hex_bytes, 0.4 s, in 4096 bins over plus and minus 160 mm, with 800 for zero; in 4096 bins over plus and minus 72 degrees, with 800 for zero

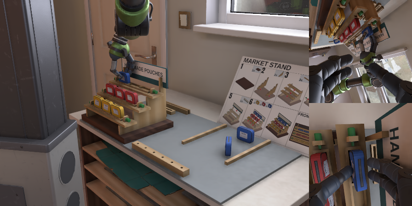R -140 357 1420, 9 94 34, 75 -29 60, 22, tips 0 -20 146, 12 19 147, -12 19 147. L -426 245 1410, 92 38 -10, 26 -41 87, 25, tips 0 22 146, 12 -20 147, -12 -20 147. Base. Camera 1419, -1 33 94, 100 3 0

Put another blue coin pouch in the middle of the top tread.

58C7EC61F7BD7BA8A6CB1800800800800800800800800800800800800800800800CDD800800800800800800800800800800800800
